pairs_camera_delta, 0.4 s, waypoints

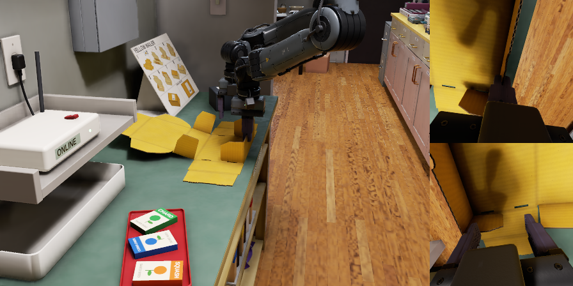R 65 -94 1557, 1 93 35, -98 -6 20, 76. L 99 -19 1409, 0 93 37, 98 8 -19, 2. Base. Camera 1350, 0 -93 -36

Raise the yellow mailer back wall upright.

R: position x=+0 y=-22 z=+39 rotation rx=+0.3 ry=-0.3 rz=+0.9 grip=-37 | L: position x=+3 y=+7 z=-3 rotation rx=-0.4 ry=-0.2 rz=-0.3 grip=-2 | base forward=+0 left=+0 turn_left=+0.0
